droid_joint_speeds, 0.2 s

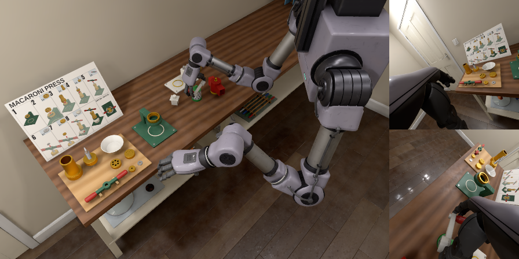R joints 17 -2 102 4 -109 -50, 461 -273 958, -23 -39 -89, 59 67 -45, 85, tips 15 -1 125, 25 97 125, 5 100 125, -12 42 56, -28 39 51. L joints -2 16 135 12 -78 14, 471 297 1083, 28 -8 -96, -96 -2 -28, 96, tips 15 12 123, 26 -105 124, 5 -106 125, -16 -106 122, -40 -102 103. Torso joints 641. Base. Camera 350 791 1854, 8 -65 -75, -100 -9 -3

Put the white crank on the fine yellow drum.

[-0.10, -0.19, 0.14, -0.80, 0.16, 0.16, 0.27, 0.000, 0.000, 0.000, 0.000, 0.000, 0.000, 0.000, 0.000, 0.000, 0.000, 0.000, 0.000, 0.000, 0.000, 0.000, 0.00, 0.00, 0.00, 0.00, 0.00, 0.00, 0.00, 0.000, 0.000, 0.000, 0.000, 0.000, 0.000, 0.000, 0.000, 0.000, 0.000, 0.000, 0.000, 0.000, 0.000, 0.000, 0.000, 0.000, 0.000, 0.00]
